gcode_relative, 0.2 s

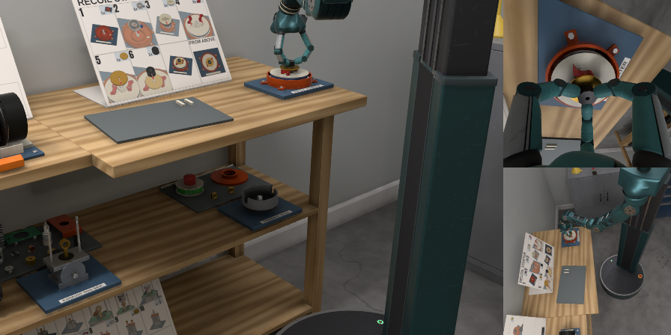R 179 -499 67, -8 15 -99, -44 88 17, 23, tips 0 -20 136, 17 10 136, -17 10 136. Base. Camera 351 1373 555, -3 -92 -40, -100 3 2

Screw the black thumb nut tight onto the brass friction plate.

G91 G1 X-0.3 Y-0.2 Z-0.7 A0.3 B0.4 C5.8 S24.8
M100 (thumb) 0.0 -4.0 1.2
M100 (index) 4.0 2.0 1.0
M100 (middle) -4.0 2.0 1.0
